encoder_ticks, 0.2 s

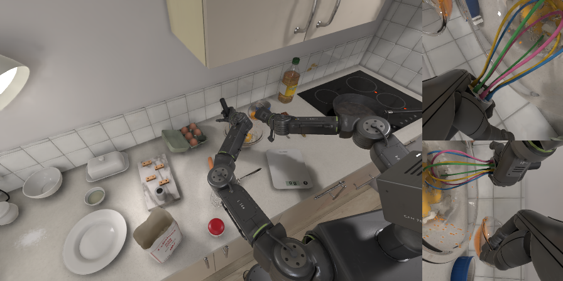R joints 100 7 -112 70 34 -48 41, 722 18 123, 64 -37 -67, 66 71 24, 0, tips 15 31 105, 17 43 106, 4 40 103, -10 41 102, -22 46 92. L joints 78 23 -74 61 22 -53 -20, 780 209 114, 59 69 -42, -70 69 16, 9, tips 13 -2 105, 17 -25 71, 5 -23 65, -7 -20 62, -14 -28 82. Torso joints 678. Base. Camera 10 398 836, 65 -11 -75, -20 -98 -4
3185,2130,774,2847,2434,1501,2514,0,15,31,105,17,43,106,4,40,103,-10,41,102,-22,46,92,2932,2310,1209,2746,2293,1450,1818,9,13,-2,105,17,-25,71,5,-23,65,-7,-20,62,-14,-28,82,678,0,0,2048

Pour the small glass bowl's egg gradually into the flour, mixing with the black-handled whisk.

3184,2099,757,2853,2393,1455,2521,0,16,55,95,16,28,100,3,38,102,-10,40,101,-24,44,91,2912,2353,1251,2768,2364,1481,1821,9,12,-3,105,16,-25,69,6,-24,64,-7,-20,60,-13,-27,81,679,0,0,2048
